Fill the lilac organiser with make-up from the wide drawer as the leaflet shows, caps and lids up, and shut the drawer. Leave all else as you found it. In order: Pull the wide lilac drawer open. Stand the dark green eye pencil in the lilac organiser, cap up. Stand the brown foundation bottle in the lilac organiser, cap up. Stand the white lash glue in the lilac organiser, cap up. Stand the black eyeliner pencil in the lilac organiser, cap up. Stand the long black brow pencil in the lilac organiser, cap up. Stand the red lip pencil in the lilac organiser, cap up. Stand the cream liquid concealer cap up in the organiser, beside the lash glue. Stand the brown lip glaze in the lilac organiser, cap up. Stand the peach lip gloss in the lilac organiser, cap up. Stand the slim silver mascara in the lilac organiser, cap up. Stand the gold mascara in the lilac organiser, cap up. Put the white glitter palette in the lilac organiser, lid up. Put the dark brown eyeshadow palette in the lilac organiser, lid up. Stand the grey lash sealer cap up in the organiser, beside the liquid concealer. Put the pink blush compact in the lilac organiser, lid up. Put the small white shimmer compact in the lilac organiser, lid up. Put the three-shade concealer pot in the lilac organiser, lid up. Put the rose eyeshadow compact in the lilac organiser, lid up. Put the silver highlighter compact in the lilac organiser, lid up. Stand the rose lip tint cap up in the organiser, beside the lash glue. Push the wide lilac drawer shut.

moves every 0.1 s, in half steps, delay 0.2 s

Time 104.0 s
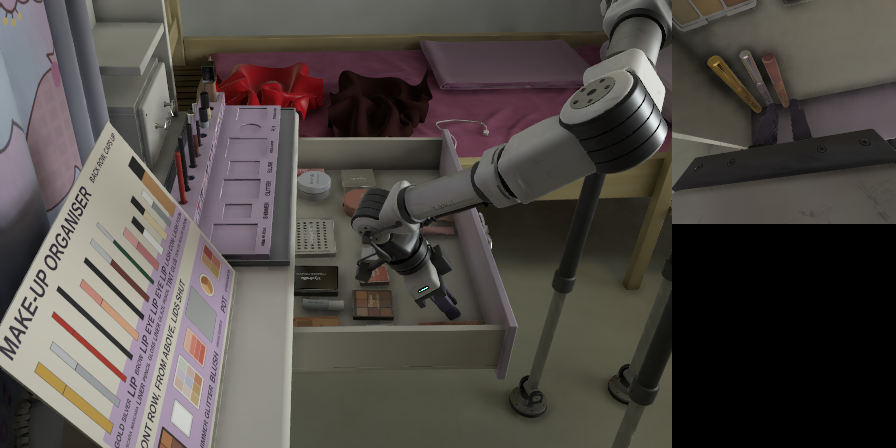C536 R550690462557582504494500600018e577586424

hold
R500520498
R500538498
R500542500
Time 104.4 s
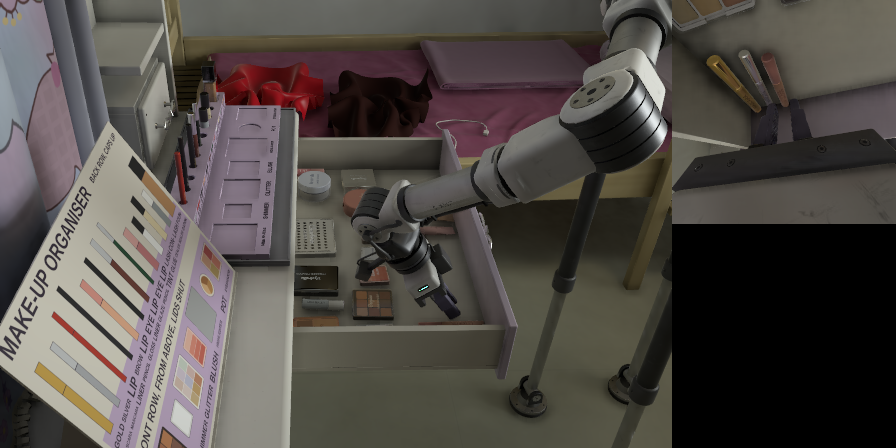C536 R550691462557582504494500600018e577587424

R500536500
R500522500
R500508500498502500500
hold
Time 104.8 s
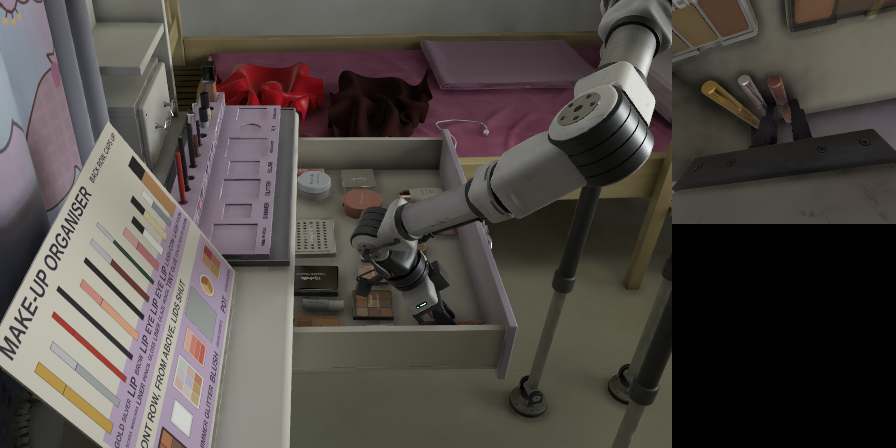C536 R550698462558582504494500600018e575592426

hold
R500504500500498502496
hold
R500504500500500500496
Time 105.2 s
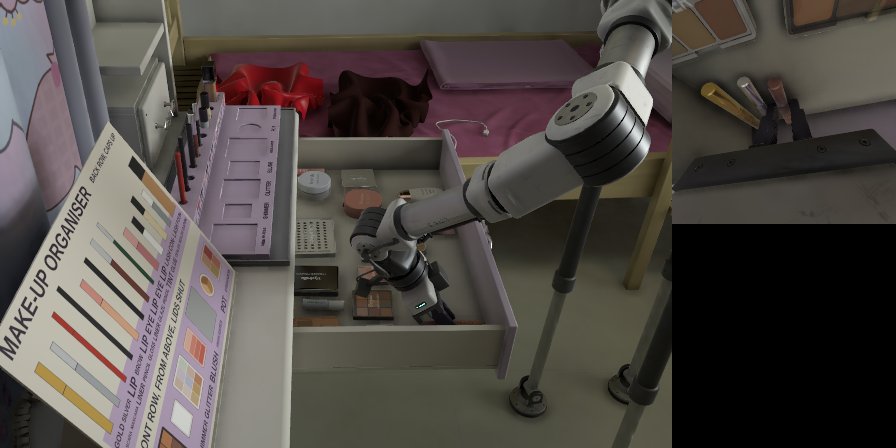C536 R550698462558582503494500600018e575592426

hold
R500504498498500500496
hold
R500504498500500502496
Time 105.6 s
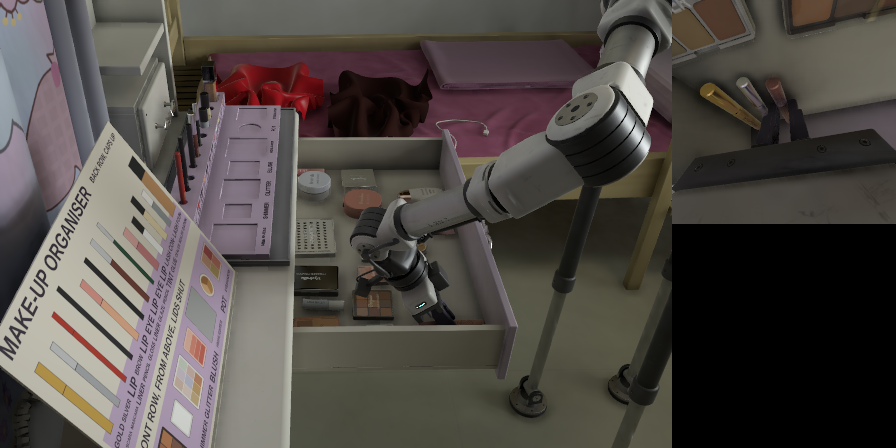C536 R550698462558582503494500600013e575592426

hold
hold
R496476498
R490446500
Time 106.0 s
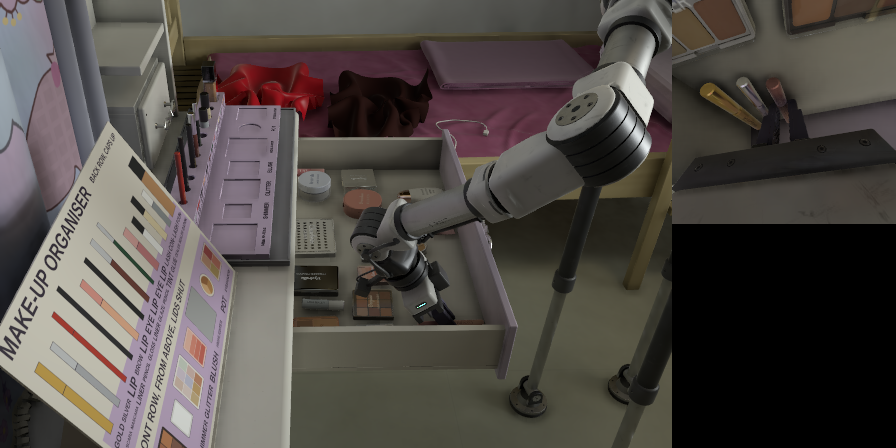C536 R550698462558582503494500600013e575592426

R474426512500500510500
R454422526500500520500
R426422542498500532500e504448492
R406422558498500544500e498456498
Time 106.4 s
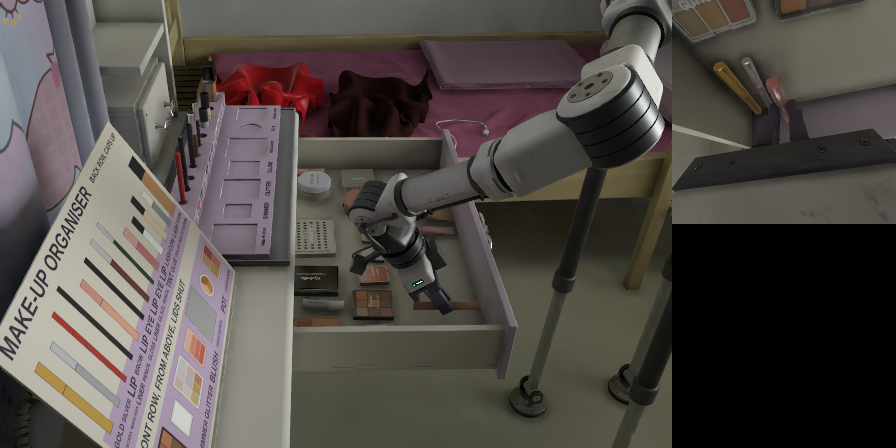C536 R545684465551586503495500600013e576581423

R396422564498500550500
R394422566498500552500
R392424564500500552500
R388426564500502552500
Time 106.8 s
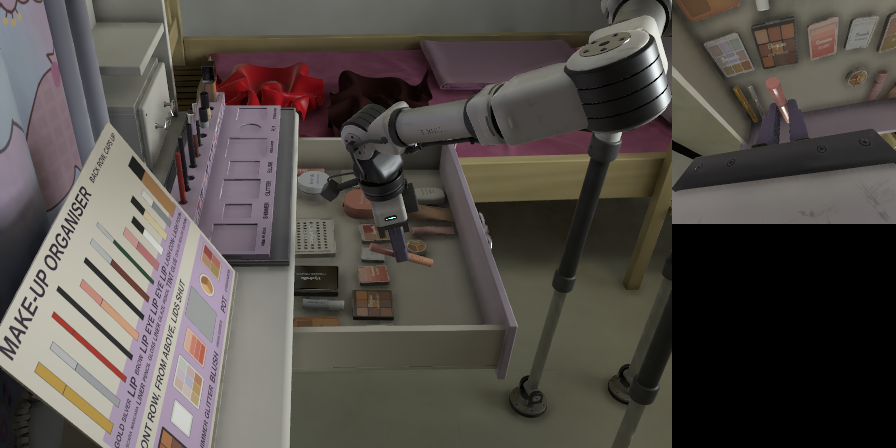C536 R523667478518598500495501600013e574571424

R384432560498502554500
R378438556498500556500
R372446554498500556500e462508522
R368452552498500558500e456522528
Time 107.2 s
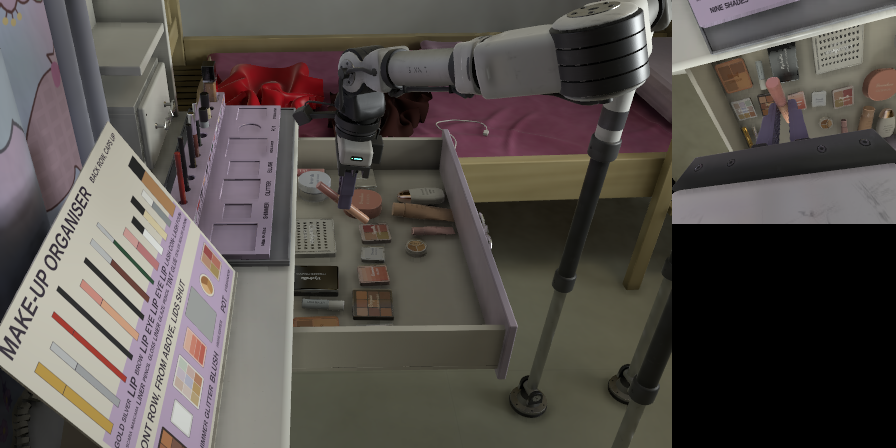C536 R498652491478598499495500600013e567566427

R364456550498502558500e454532528
R362458548498502558500
R366462544496500558500
R374470540496500554500
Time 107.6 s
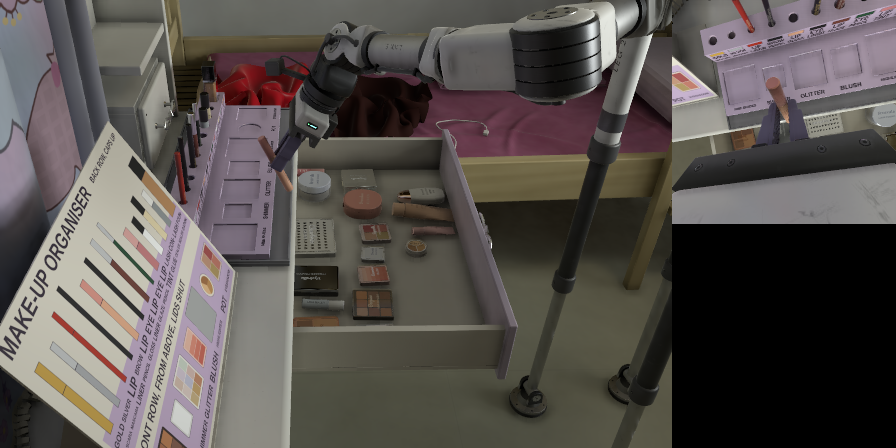C536 R466641504436577498496499600013e557571434

R392484528498500540500
R414500514498500524500
R430512504
R444520498
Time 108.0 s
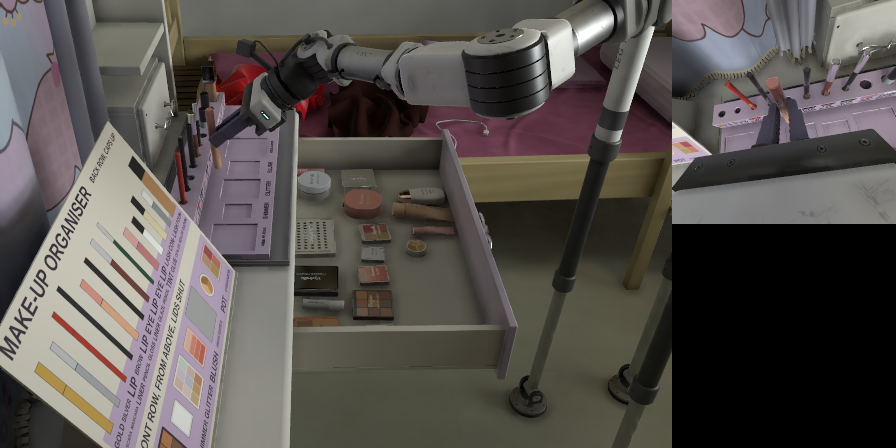C536 R444638509419558497496499600013e548580443

R468516494
R490508496500500500500
hold
hold
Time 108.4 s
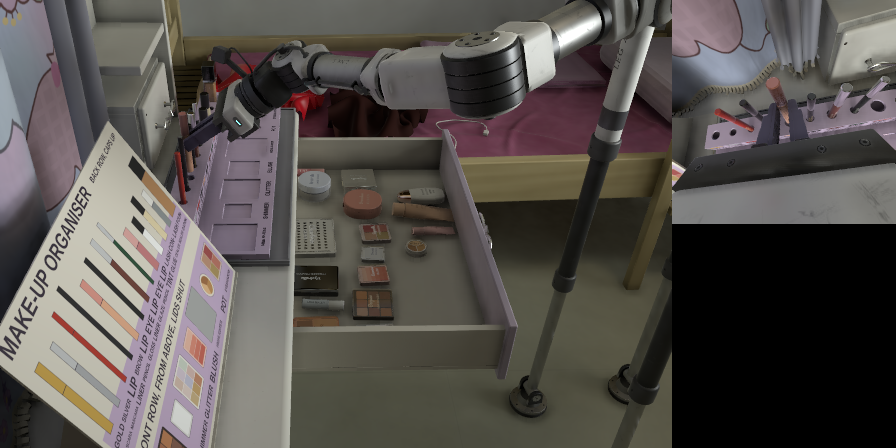C536 R438640509419558498497499600013e545582447

R500502498
hold
R500502498
R500502498
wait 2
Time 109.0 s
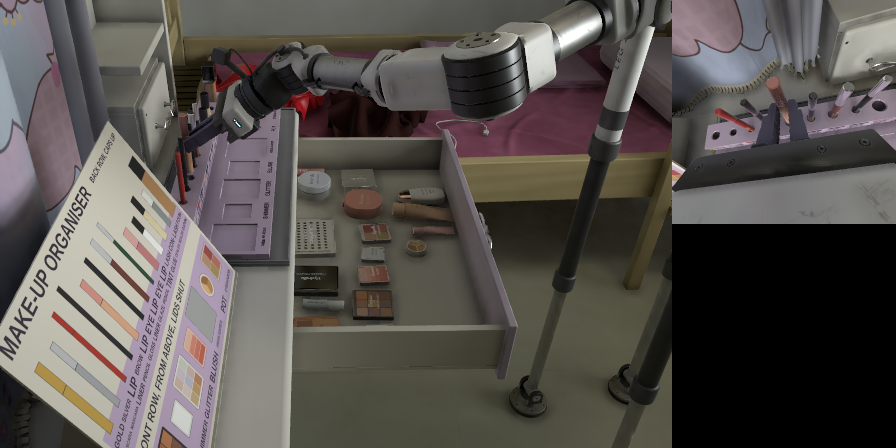C536 R438640509419558497496499600013e545582446

hold
R500508500498500500500
R500518500
R500522500498502500500
R500520500
R500526500
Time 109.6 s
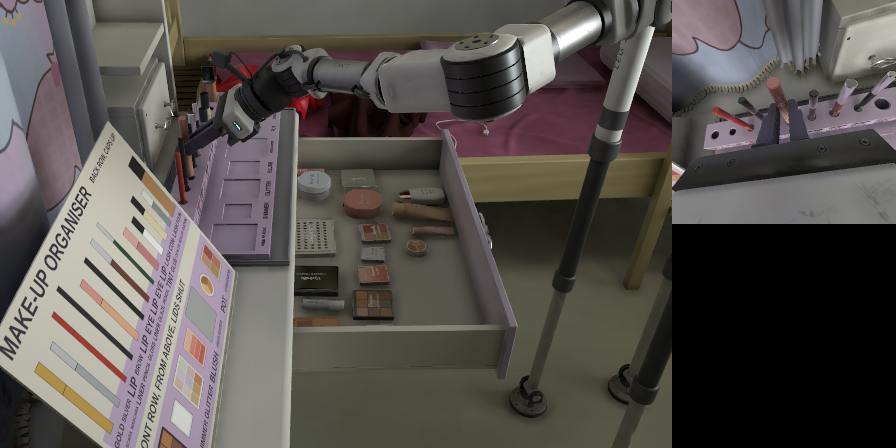C536 R438643508419558497497500600013e545584447

R500534502
R500536502
R502530500
R502518500
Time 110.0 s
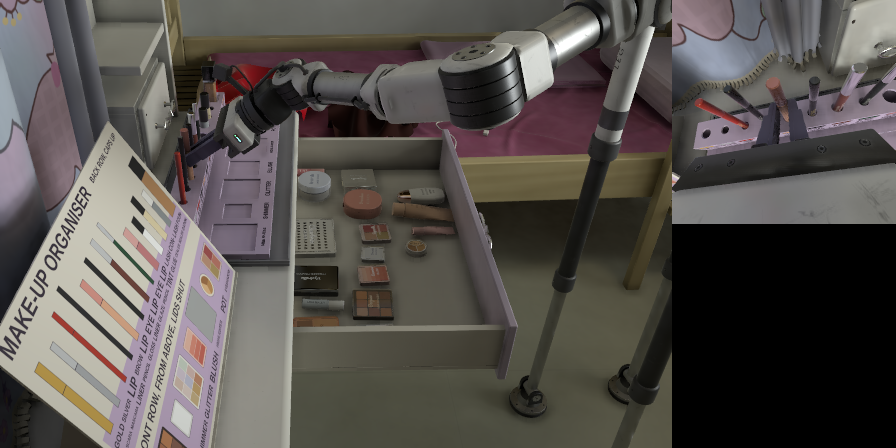C536 R438649509419558497497501600013e545588448

R500506500
hold
hold
R500506500500500500510
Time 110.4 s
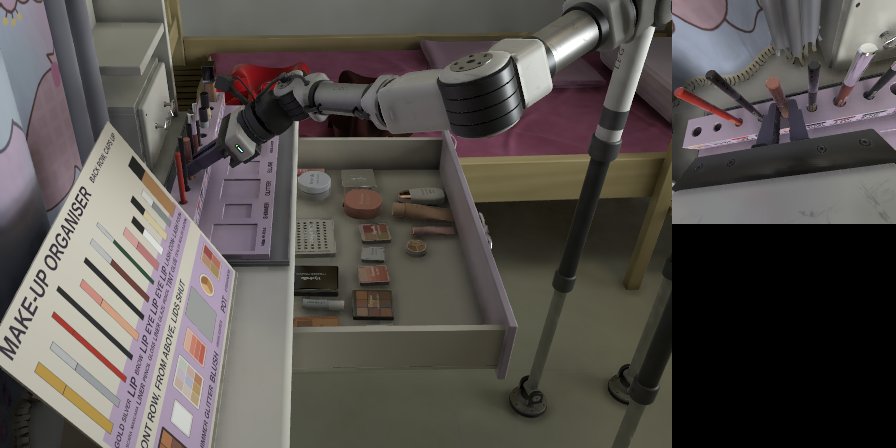C536 R438651509418558497497501600013e545589448

R500506500500500500505
hold
hold
hold
hold
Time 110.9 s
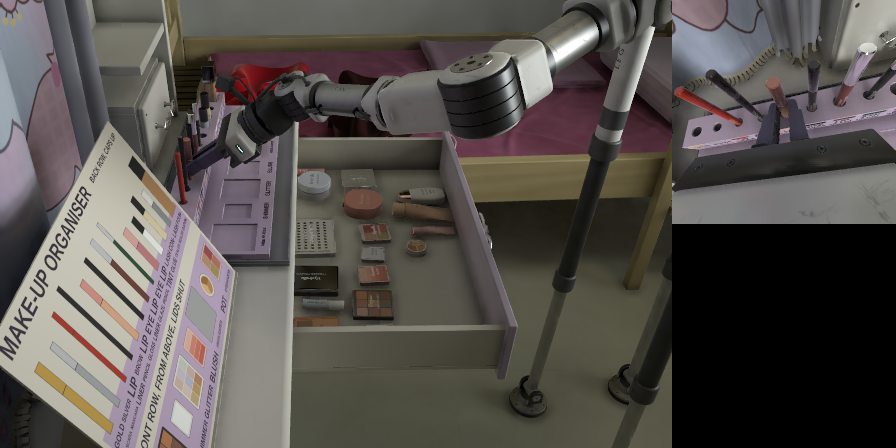C536 R438651509418557497497501600016e545590448

hold
hold
hold
hold
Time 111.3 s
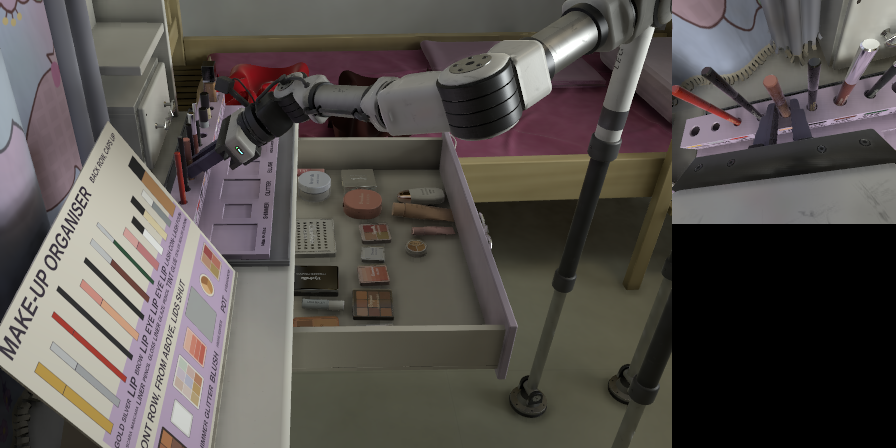C536 R438652509418557497497501600018e545590448

R510490500
R530474500e514494480
R552464494500500496500
R570468484500500492500
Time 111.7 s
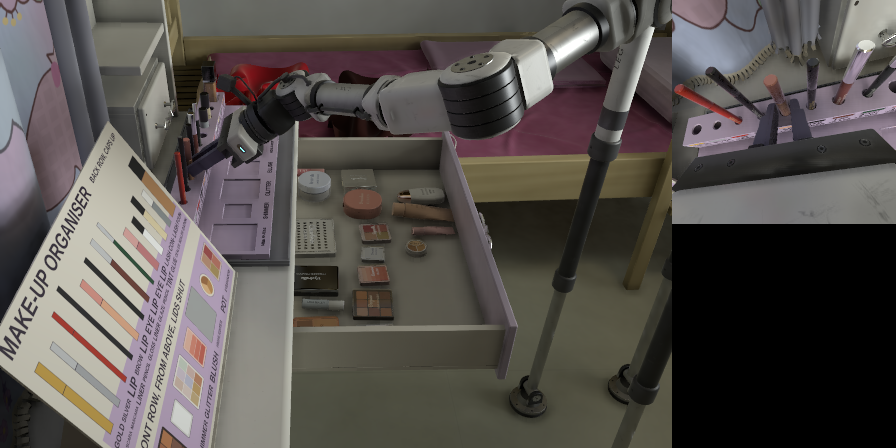C536 R442649509418558497497501600018e546589446

R586484468502500486500
R604508450502500476500
R614522436500500470500
R618528432500500468500
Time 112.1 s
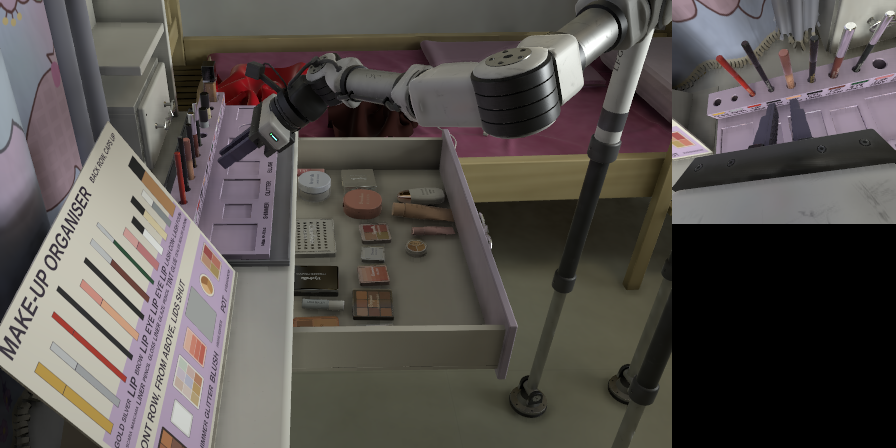C536 R462647500427568498498500600018e556582435

R620530432502500468500
R620530432502500466500
R620534432500500464500e572450466
R620540434500500462500e566452474
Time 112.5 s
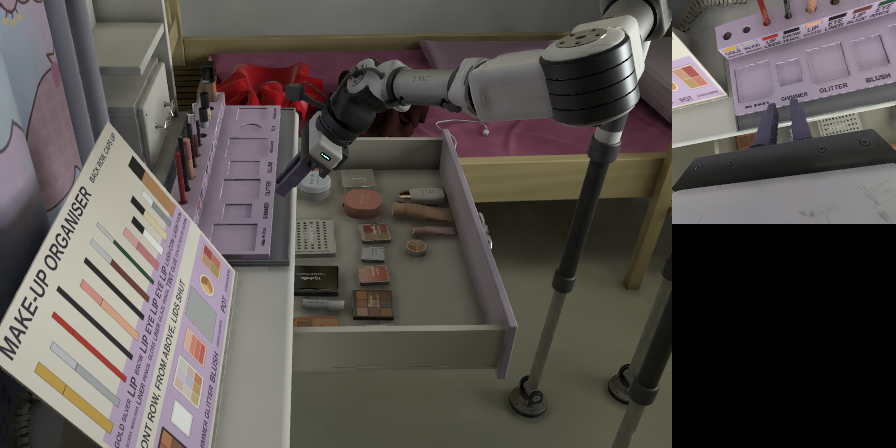C536 R485652488442582498498500600018e573571424

R620546434502500458500e554450484
R618550436502502456500e544452490
R618554436502502454500e532464496
R618560436500500452500e524478496
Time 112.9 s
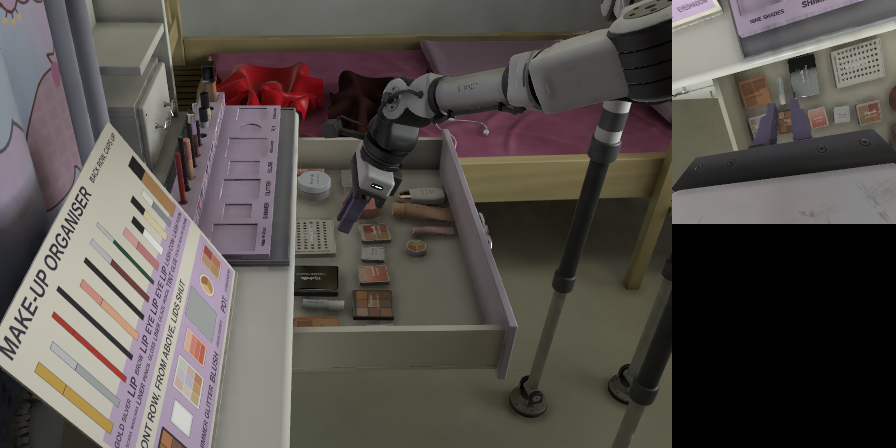C536 R511662474468595499499500600018e585561420

R618560436500500452500e516492498
R618560438500502450500e512504496
R602562448500500458500e504518496
R576568464500500470500
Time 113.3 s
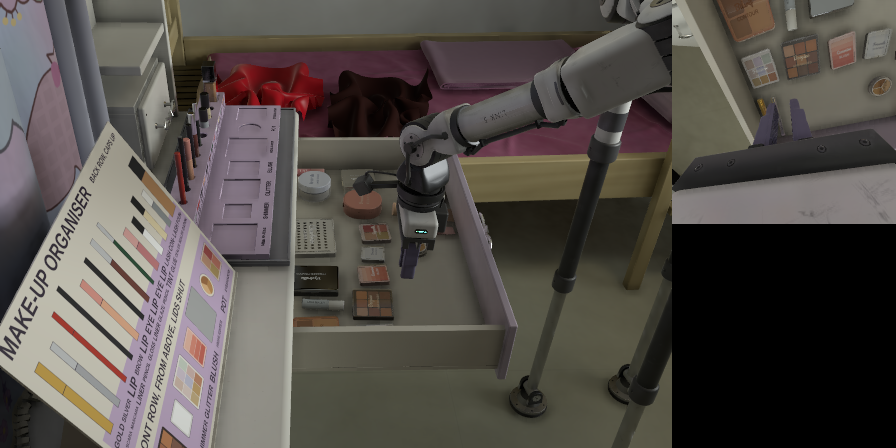C536 R536674461503600500500500600018e590558419

R550570480500500482500e496552496
R528564492e510568494
R512544498e516556494
R504520500e510528498
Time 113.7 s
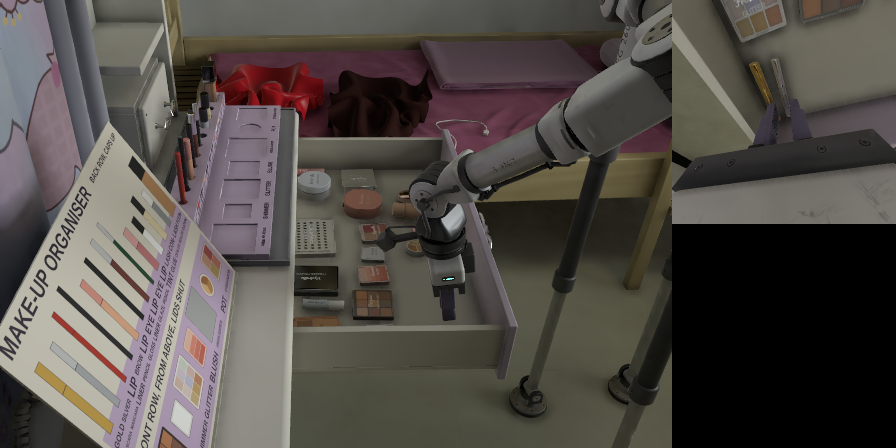C536 R548689455518598500499500600018e591569418

hold
hold
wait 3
R498498502
hold
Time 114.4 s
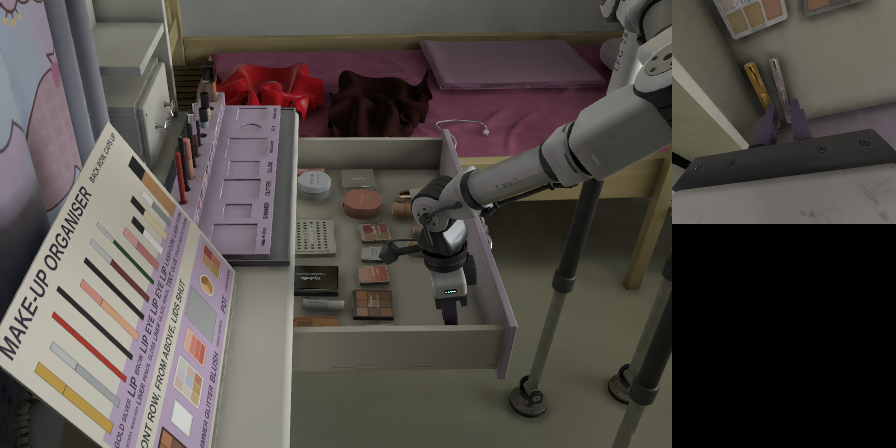C536 R548691455517598500499500600018e592572418

hold
hold
R504516500500502500500
R508532502
R510536502
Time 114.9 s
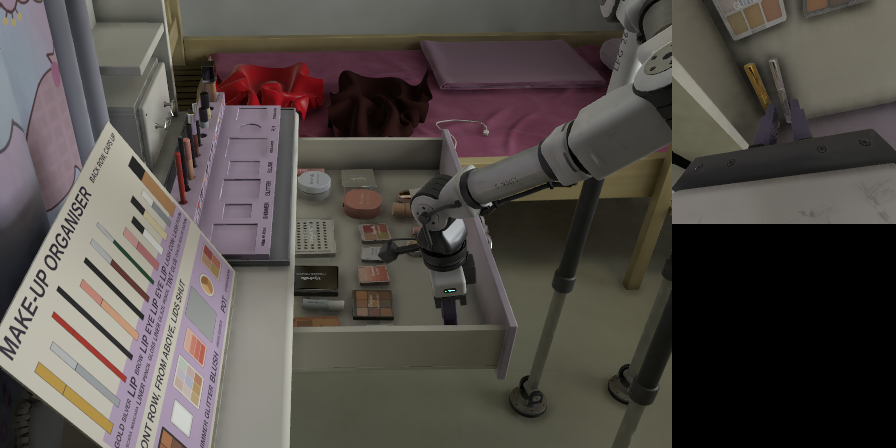C536 R548692456517598500500500600018e592573418

R506528502500502498500
R504518510500502494500
R500510516500500488500
R500504516500498476500e468532512
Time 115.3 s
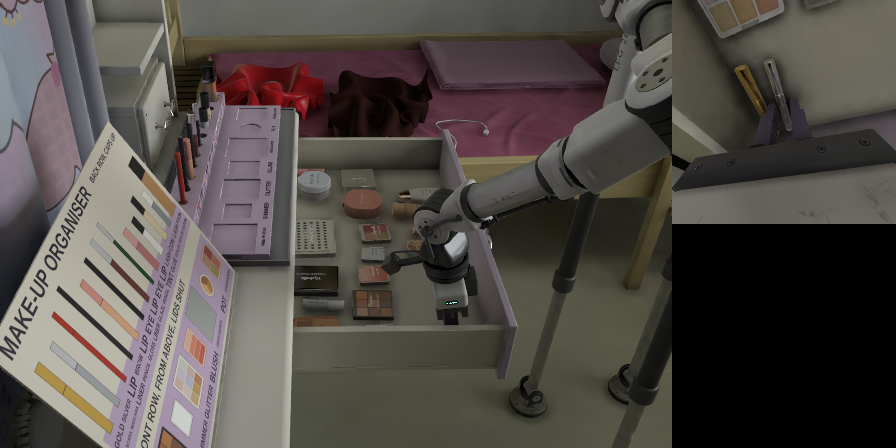C536 R550698456519598500501500600018e590578418

R500498512500500466500e464544516
R500498506500500462500e452540522
R498498504498500462500
R498500504498500468500e458538524
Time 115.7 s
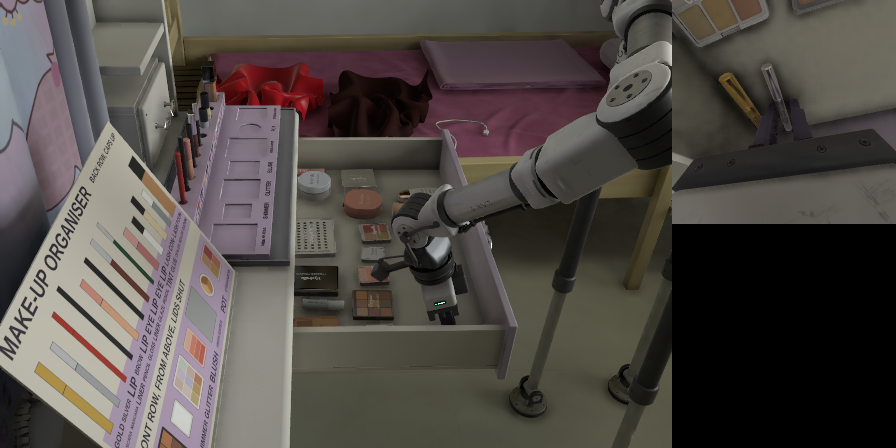C536 R550699459537593500501500600018e582585422

R500502502500500474500e482546518
R502502500500500484500
hold
hold
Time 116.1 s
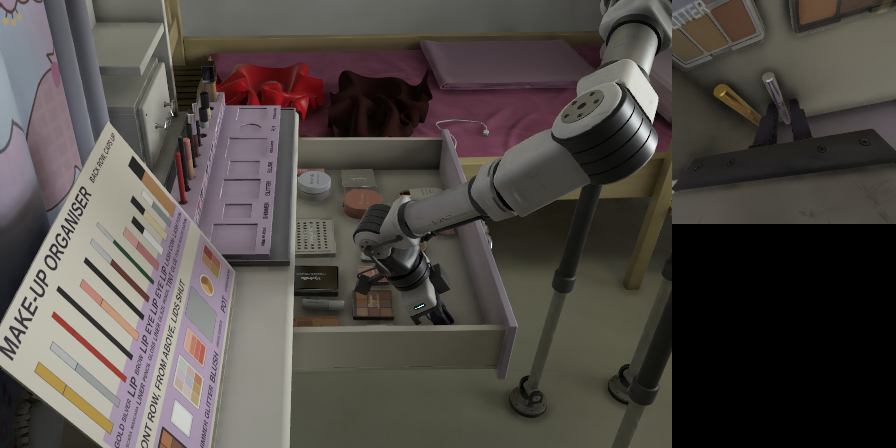C536 R549698460557582500500500600018e575592426

R500504500500500502496
hold
R500504500500500502496
R500504498500500500496
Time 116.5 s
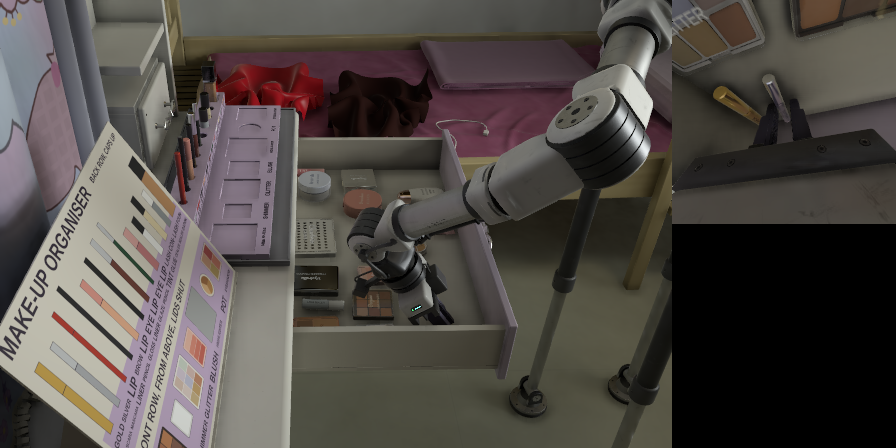C536 R549698460558582500501500600014e575593426

hold
R500504498498500502497
hold
hold
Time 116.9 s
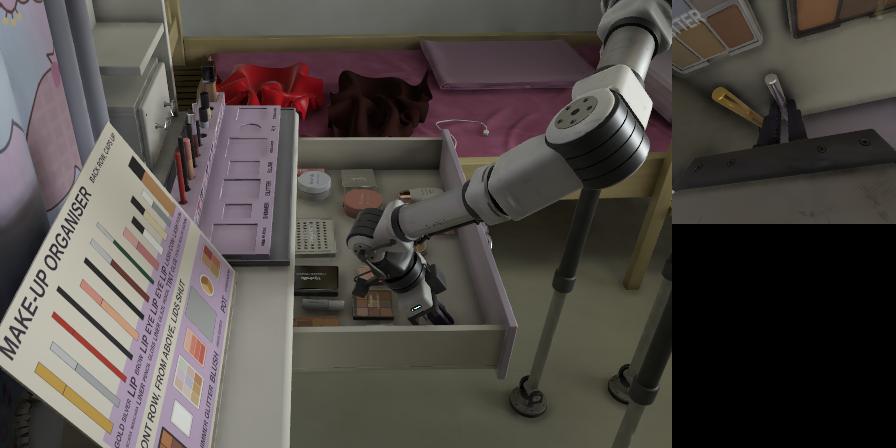C536 R549698460558582500500500600011e575593426

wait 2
R496474496
R488444498500500504500
R468424506500500514500
R446416514500498524500e516444484
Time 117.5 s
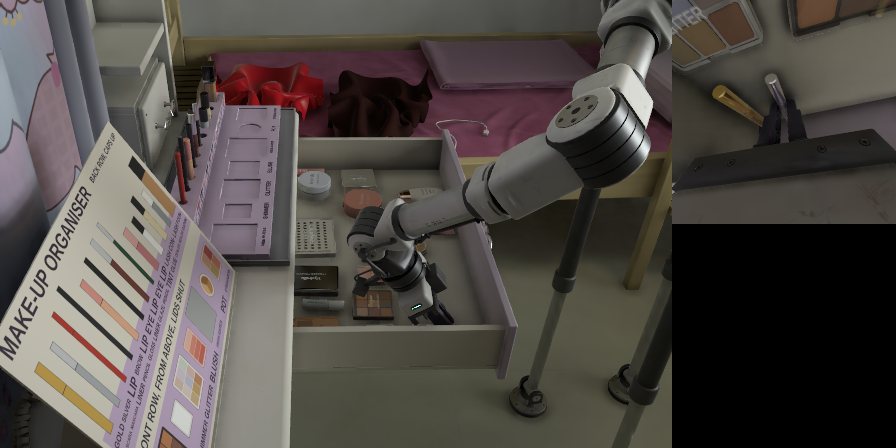C536 R549695460558582500501500600011e576588425

R416412522500498540500e522442484
R392412528500498554500e520446488
R382412532500498560500
R380412534500498560500
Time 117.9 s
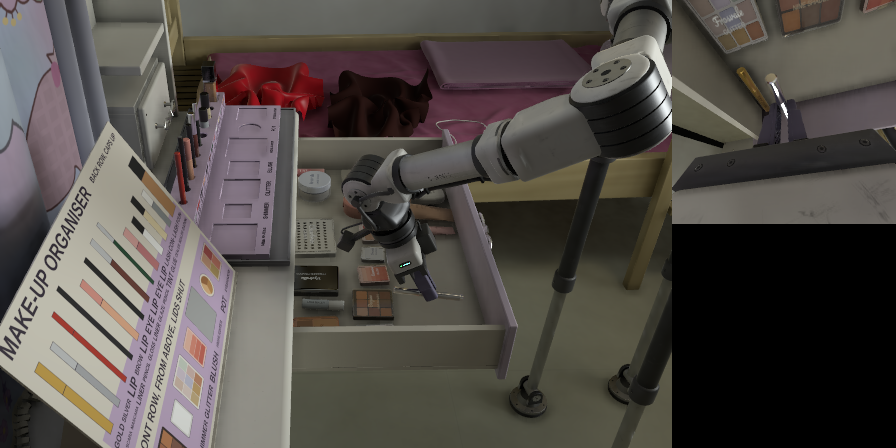C536 R531674464531595500500501600011e580576422

R374416532500498560500
R368424530500498562500
R364432528500500562500e494504502
R360440526500500564500
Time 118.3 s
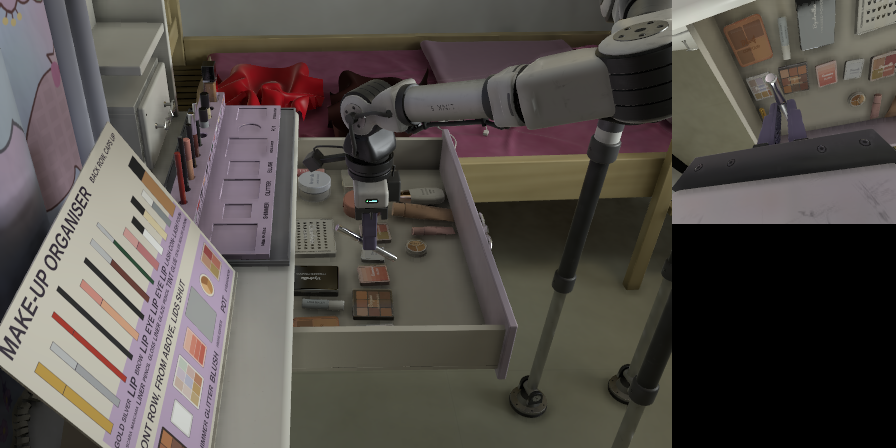C536 R508657470493600499498501600011e581568421

R354448524500498564500
R350454522498498564500
R352458522498500564500e464572520
R360462520498500560500e466586524
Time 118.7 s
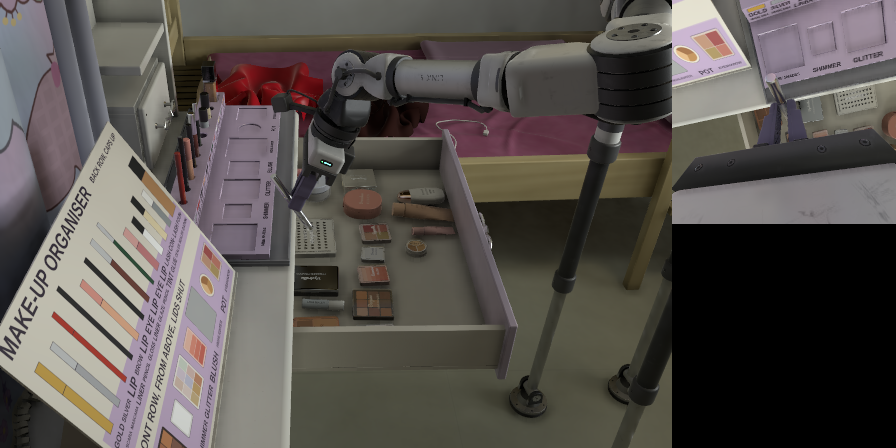C536 R473643476443582498497500600011e575574423

R382478514500498544500
R406500508500500526500
R426514502498500514500
R442520498
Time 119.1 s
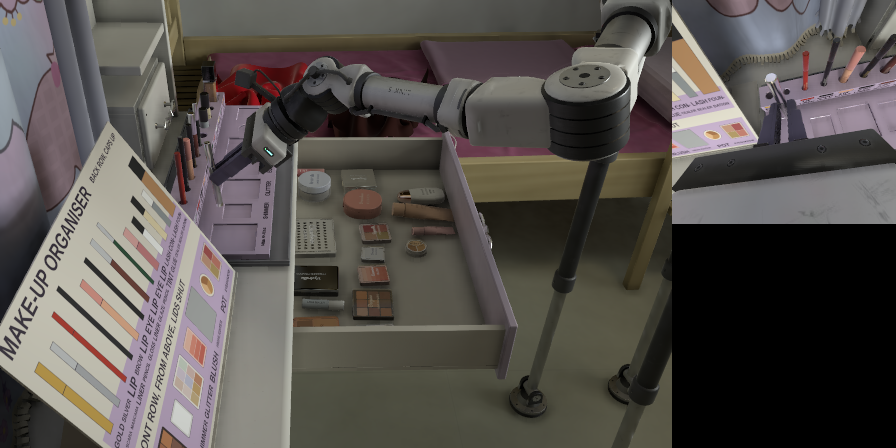C536 R447638480420560498497499600011e566587429

R468516498
R490508498
hold
hold
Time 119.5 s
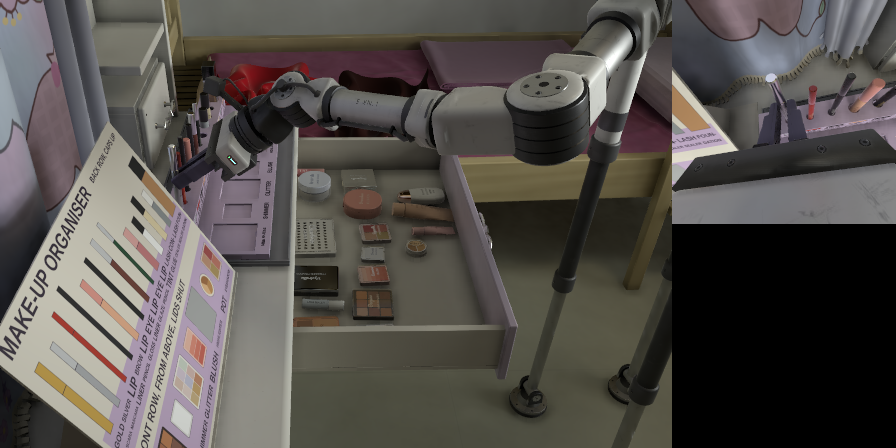C536 R439640480419558498497500600011e561589433

hold
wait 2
R500502500
hold
hold
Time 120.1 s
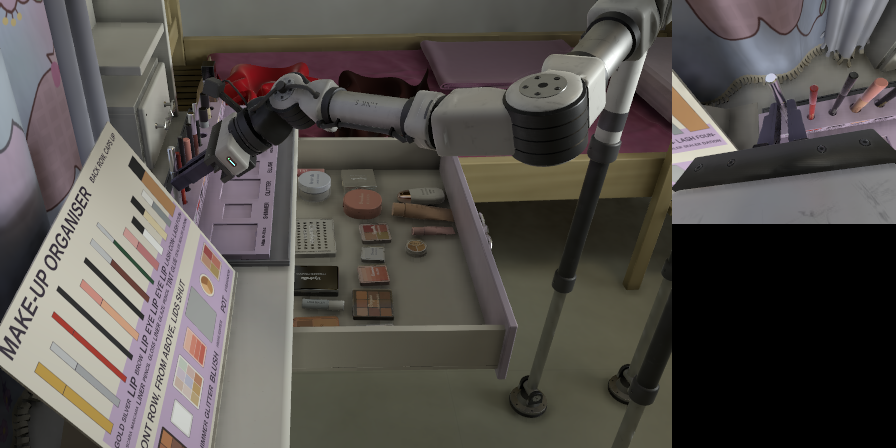C536 R439640479419558498497500600011e562590433

hold
R500508498
R498518498
R498520500
R500520502
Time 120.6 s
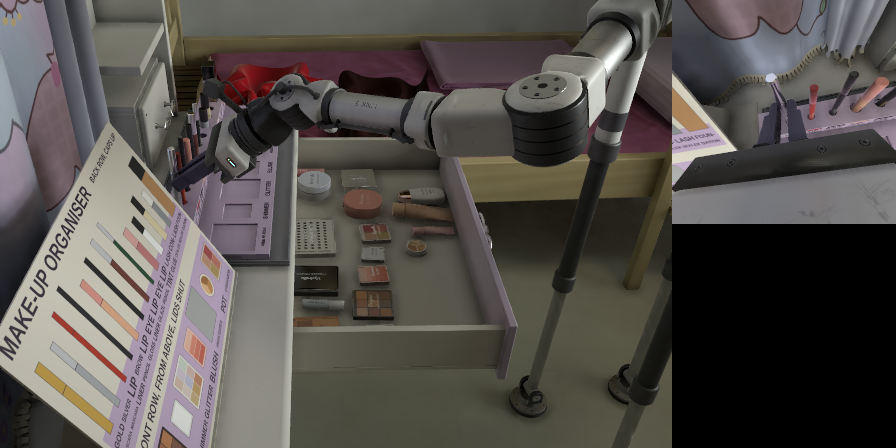C536 R439642479419558497497500600011e561591433

R500526500
R500534500
R500536500
R502532500
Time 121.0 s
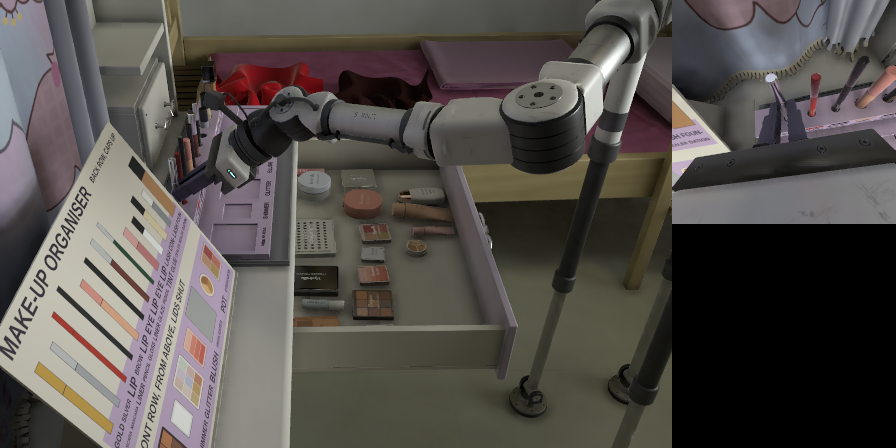C536 R439647479419558498497500600011e561594435

R502518500
hold
hold
R500506500500500498508
